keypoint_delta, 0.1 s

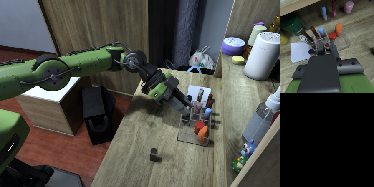R 134 451 423, 72 57 -40, -48 0 -88, 22. Camera 516, -2 67 74, 100 3 0

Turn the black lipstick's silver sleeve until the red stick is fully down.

R500500500503499504499499496
